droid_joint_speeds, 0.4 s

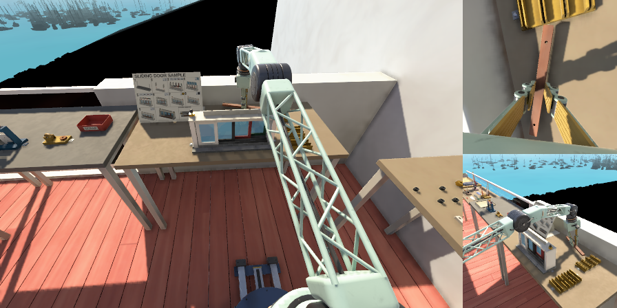R joints -3 71 28 -4 70 111, 1196 39 57, 19 -6 -98, -94 29 -20, 25. Torso joints 26. Base. Camera 63 205 660, 72 -5 -69, -7 -100 0

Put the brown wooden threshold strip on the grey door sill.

[-0.01, -0.27, 0.16, 0.00, 0.09, -0.02, 1.00, 0.000, 0.000, 0.000, 0.000]
